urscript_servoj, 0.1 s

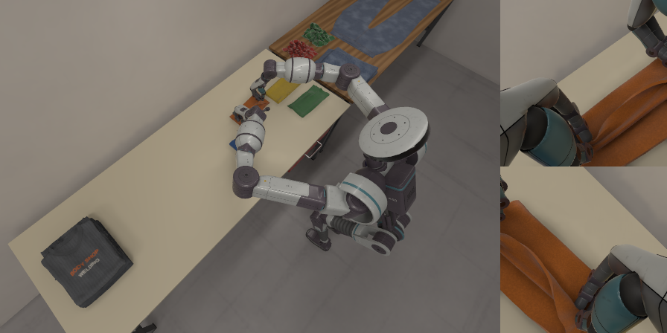R joints 122 29 -88 70 81 -74 26, 915 -127 837, -34 -8 -94, 91 25 -35, 0, tips 21 49 151, 30 69 154, 6 68 153. L joints 128 36 -103 97 48 -59 74, 893 84 835, 14 0 -99, -99 5 -14, 0, tips 23 -50 152, 29 -71 154, 6 -70 153. Torso joints 306. Base. Camera 218 776 2178, 28 -33 -90, -73 -68 2
servoj([2.1330, 0.5118, -1.5423, 1.2130, 1.4096, -1.2923, 0.4579]) # right
rq_move(255) # right
set_thumb([0.021, 0.049, 0.151]) # right
set_index([0.030, 0.069, 0.154]) # right
set_middle([0.006, 0.068, 0.153]) # right
servoj([2.2407, 0.6367, -1.8050, 1.6875, 0.8294, -1.0251, 1.2889]) # left
rq_move(254) # left
set_thumb([0.023, -0.050, 0.152]) # left
set_index([0.029, -0.071, 0.154]) # left
set_middle([0.006, -0.070, 0.153]) # left
set_torso([0.306])
set_base([0.000, 0.000, 0.0000])

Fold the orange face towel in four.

servoj([2.1287, 0.5134, -1.5418, 1.2150, 1.4052, -1.2877, 0.4591]) # right
set_thumb([0.022, 0.049, 0.151]) # right
set_index([0.030, 0.068, 0.153]) # right
set_middle([0.006, 0.070, 0.153]) # right
servoj([2.2392, 0.6316, -1.8049, 1.6786, 0.8339, -1.0254, 1.2816]) # left
rq_move(255) # left
set_thumb([0.022, -0.050, 0.151]) # left
set_index([0.030, -0.069, 0.153]) # left
set_middle([0.006, -0.071, 0.153]) # left
